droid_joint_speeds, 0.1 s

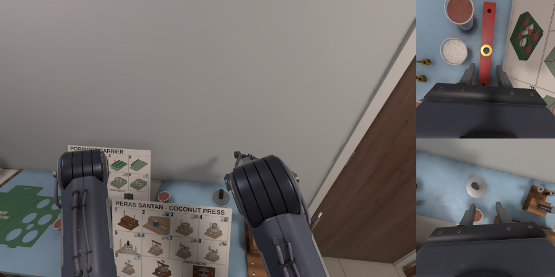R joints -48 58 -50 91 40 34 -33, 574 -59 167, 34 10 -94, 31 -95 1, 46. L joints 13 53 -39 79 -6 32 64, 468 569 62, -1 34 -94, 100 3 0, 47. Torso joints 572. Base. Camera 61 10 802, 80 8 -59, 10 -100 0

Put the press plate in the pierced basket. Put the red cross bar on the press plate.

[0.19, 0.57, 0.18, -0.56, 0.12, -0.03, 0.15, 0.58, -0.01, 0.00, 0.00, 0.01, 0.00, -0.01, 0.00, 0.57, 0.001, 0.000, 0.000, 0.00]
